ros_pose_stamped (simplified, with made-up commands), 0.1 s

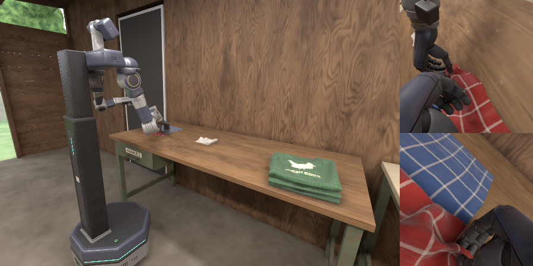R 502 5 815, 1 0 -100, 100 8 1, 3, tips 15 40 123, 21 57 125, 5 58 124, -12 55 122, -27 57 109. L 457 194 874, 0 0 -100, 0 100 0, 52, tips 15 -14 124, 21 -80 125, 4 -81 125, -12 -81 121, -28 -83 109. Base. Camera -526 -1191 1243, 76 59 -26, 62 -78 2
right_pose: {position: {x: 0.5022, y: 0.0055, z: 0.8149}, orientation: {x: 0.680, y: 0.734, z: 0.003, w: 0.002}}
right_gripper: {position: 0.0029}
right_thumb: {thumb_x: 0.0150, thumb_y: 0.0399, thumb_z: 0.1227}
right_index: {index_x: 0.0206, index_y: 0.0573, index_z: 0.1246}
right_middle: {middle_x: 0.0045, middle_y: 0.0583, middle_z: 0.1243}
right_ring: {ring_x: -0.0122, ring_y: 0.0548, ring_z: 0.1216}
right_little: {little_x: -0.0273, little_y: 0.0567, little_z: 0.1091}
left_pose: {position: {x: 0.4567, y: 0.1943, z: 0.8742}, orientation: {x: -0.002, y: 1.000, z: 0.000, w: 0.001}}
left_gripper: {position: 0.0516}
left_thumb: {thumb_x: 0.0152, thumb_y: -0.0138, thumb_z: 0.1241}
left_index: {index_x: 0.0209, index_y: -0.0802, index_z: 0.1255}
left_middle: {middle_x: 0.0041, middle_y: -0.0806, middle_z: 0.1250}
left_ring: {ring_x: -0.0123, ring_y: -0.0809, ring_z: 0.1214}
left_little: {little_x: -0.0278, little_y: -0.0830, little_z: 0.1095}
base: {forward: 0.0000, left: 0.0000, turn_left: 0.000}

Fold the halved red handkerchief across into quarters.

right_pose: {position: {x: 0.5015, y: 0.0049, z: 0.8152}, orientation: {x: 0.680, y: 0.733, z: 0.000, w: 0.001}}
right_gripper: {position: 0.0000}
right_thumb: {thumb_x: 0.0160, thumb_y: 0.0451, thumb_z: 0.1207}
right_index: {index_x: 0.0203, index_y: 0.0536, index_z: 0.1236}
right_middle: {middle_x: 0.0045, middle_y: 0.0567, middle_z: 0.1242}
right_ring: {ring_x: -0.0122, ring_y: 0.0547, ring_z: 0.1216}
right_little: {little_x: -0.0272, little_y: 0.0564, little_z: 0.1091}
left_pose: {position: {x: 0.4568, y: 0.1944, z: 0.8739}, orientation: {x: -0.002, y: 1.000, z: 0.000, w: 0.000}}
left_gripper: {position: 0.0513}
left_thumb: {thumb_x: 0.0154, thumb_y: -0.0141, thumb_z: 0.1243}
left_index: {index_x: 0.0209, index_y: -0.0801, index_z: 0.1255}
left_middle: {middle_x: 0.0041, middle_y: -0.0808, middle_z: 0.1249}
left_ring: {ring_x: -0.0122, ring_y: -0.0811, ring_z: 0.1214}
left_little: {little_x: -0.0278, little_y: -0.0832, little_z: 0.1095}
base: {forward: -0.0001, left: 0.0000, turn_left: 0.000}
